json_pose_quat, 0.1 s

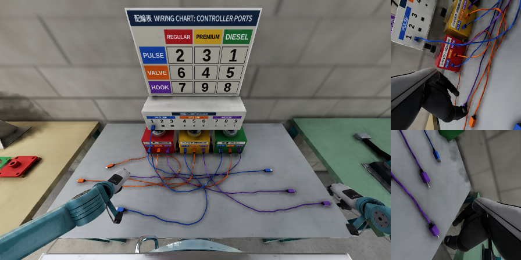R 290 -592 65, 3 -42 -90, 100 8 0, 15, tips 15 26 124, 15 69 125, 7 43 74. L 342 316 102, 16 39 -90, -95 29 -4, 15, tips 15 -25 124, 15 -68 125, 7 -43 74. Base. Head 0 46. Camera 119 0 663, 69 0 -72, 0 -100 0
{"right": {"position": [0.290, -0.592, 0.065], "rotation": [0.160, 0.664, 0.716, -0.148], "gripper": 0.015, "thumb": [0.015, 0.026, 0.124], "index": [0.015, 0.069, 0.125], "middle": [0.007, 0.043, 0.074]}, "left": {"position": [0.342, 0.316, 0.102], "rotation": [0.188, -0.584, 0.782, 0.112], "gripper": 0.015, "thumb": [0.015, -0.025, 0.124], "index": [0.015, -0.068, 0.125], "middle": [0.007, -0.043, 0.074]}, "base": [0.000, 0.000, 0.000], "head": [0.000, 0.803]}

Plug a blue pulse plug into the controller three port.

{"right": {"position": [0.291, -0.592, 0.065], "thumb": [0.016, 0.025, 0.125], "index": [0.015, 0.068, 0.125], "middle": [0.006, 0.044, 0.073]}, "left": {"position": [0.296, 0.321, 0.079], "rotation": [0.174, -0.629, 0.745, 0.134], "index": [0.015, -0.069, 0.125]}}
